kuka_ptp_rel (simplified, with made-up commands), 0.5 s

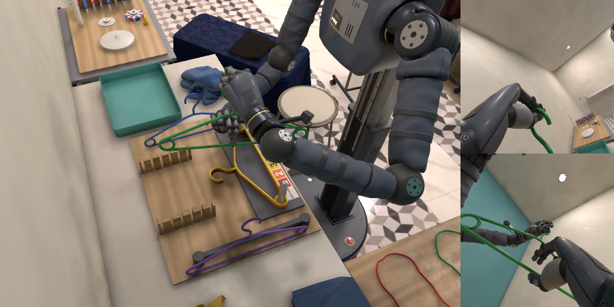R joints 17 -3 -25 57 149 -76 -129, 487 96 333, 26 96 11, -3 -11 99, 24, tips 15 28 125, 23 67 126, 6 66 125, -10 40 66, -21 39 60. L joints 30 41 -23 104 137 -51 -69, 492 89 528, 13 -89 -44, -8 43 -90, 0, tips 15 -44 124, 24 -50 126, 6 -51 125, -10 -43 56, -22 -42 51. Torso joints 921. Base. Camera 752 750 1111, -23 -59 -77, -93 37 0

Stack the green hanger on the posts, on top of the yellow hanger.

R: PTP_REL {A1 3.39, A2 -0.39, A3 -5.93, A4 -3.33, A5 5.33, A6 1.64, A7 -4.35}
R: GRIP(23.6)
L: PTP_REL {A1 0.00, A2 0.01, A3 -0.06, A4 0.16, A5 -0.08, A6 0.14, A7 0.08}
